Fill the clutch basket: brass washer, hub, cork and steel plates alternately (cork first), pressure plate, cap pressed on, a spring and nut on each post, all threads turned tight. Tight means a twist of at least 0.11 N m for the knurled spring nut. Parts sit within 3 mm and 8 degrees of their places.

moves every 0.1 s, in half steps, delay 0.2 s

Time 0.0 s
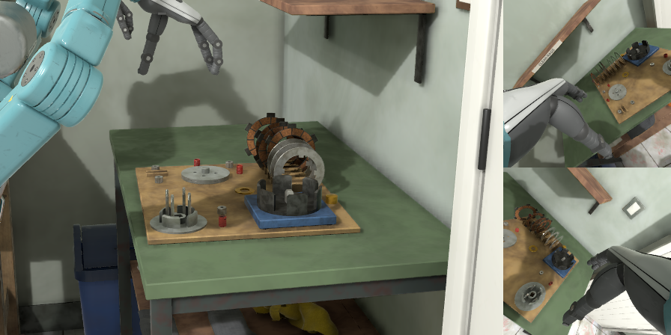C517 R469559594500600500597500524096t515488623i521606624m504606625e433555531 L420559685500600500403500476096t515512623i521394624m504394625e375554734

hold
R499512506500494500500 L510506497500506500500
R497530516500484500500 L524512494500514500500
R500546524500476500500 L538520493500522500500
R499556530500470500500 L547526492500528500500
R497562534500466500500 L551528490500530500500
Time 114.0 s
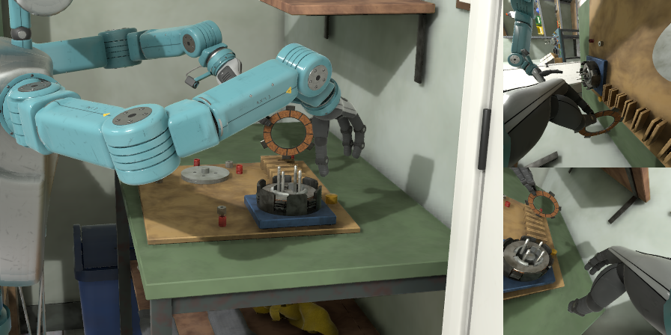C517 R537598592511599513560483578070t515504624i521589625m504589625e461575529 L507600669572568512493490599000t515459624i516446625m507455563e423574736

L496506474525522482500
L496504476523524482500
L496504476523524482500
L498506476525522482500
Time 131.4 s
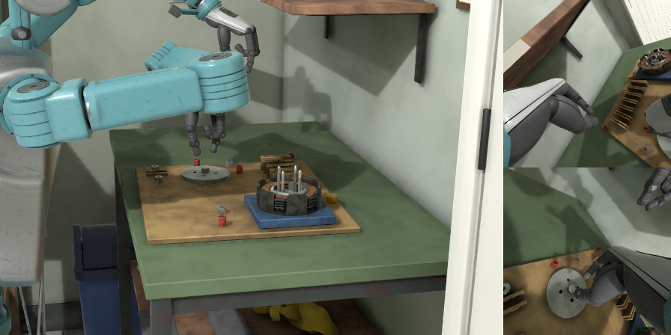C517 R475619678500600500577500563014t515526624i515568626m506543574e486567595 L494579700516599495405517527001t516465624i516441625m507457574e399536743

R500526500
R500516500
R500508500
hold
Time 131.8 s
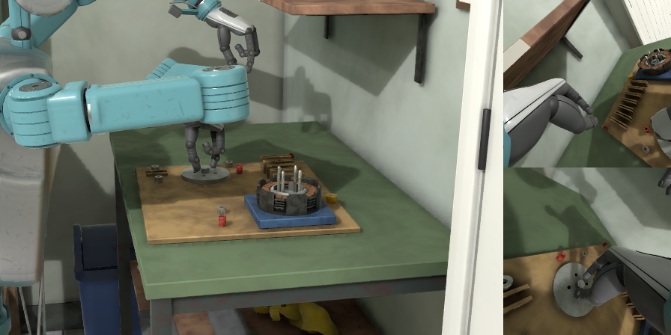C517 R475627678500600500577500563014t515526624i515568626m506543574e487571596 L494579700516599495405517527001t516465624i516441625m507457574e399536743

hold
Ri500499499
hold
hold
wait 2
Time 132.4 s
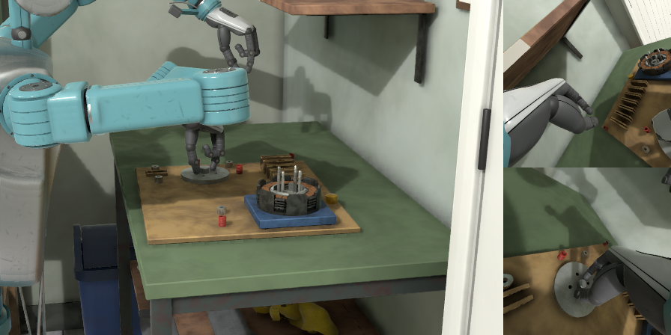C517 R475628678500600500577500563014t515526624i515566625m506543574e487572596 L494579700516599495405517527001t516465624i516441625m507457574e399536743

Rt500505500i500497500
hold
Rt500505500
Rt500505500i500497501
Rt500505500i500497501
Rt500505500i500495500
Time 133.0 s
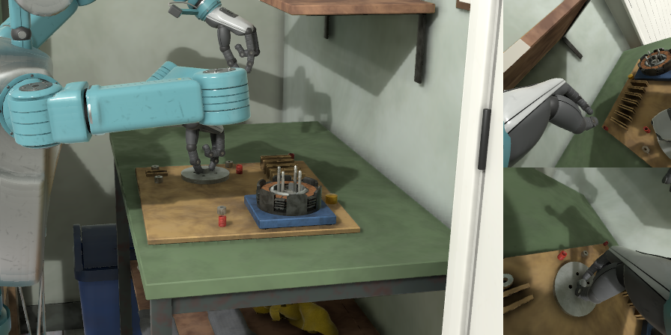C517 R475628678500600500577500563008t515531625i515564625m506543574e487572596 L494579700516599495405517527001t516465624i516441625m507457574e399536743

Rt500500499i501493500
Rt500503499i501495499
R500502500t500508497i501492497m500500498
Rt501513496i501491496m500500497
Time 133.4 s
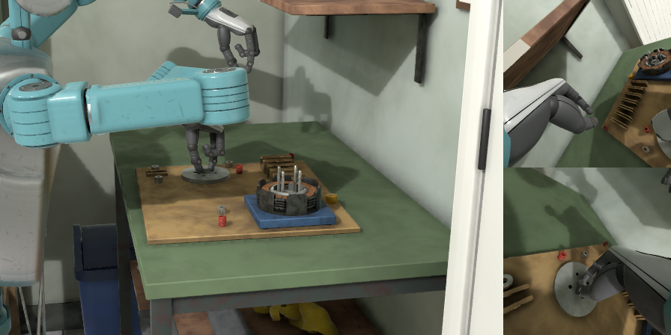C517 R475628678500600500577500563006t515532625i516561627m506543574e487572596 L494579700516599495405517527001t516465624i516441625m507457574e399536743

Rm500500497
Rt501511497m500500497
R500496500m500500497
R500490500m500500497
R505474494500504500500e499478492
